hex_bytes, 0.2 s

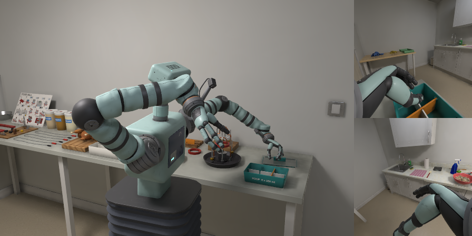R 121 274 831, 73 67 -16, -32 12 -94, 81, tips 13 -10 103, 18 89 104, 3 90 105. L 491 625 1559, -32 71 -63, -80 15 58, 23, tips 13 -22 104, 18 -58 105, 3 -57 105. Base. Camera 1633, -1 25 97, 100 2 0

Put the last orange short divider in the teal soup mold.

8008008008008008000008008008008008008008008008008287F97D6800800800B8B800800800800800800800800800800800800
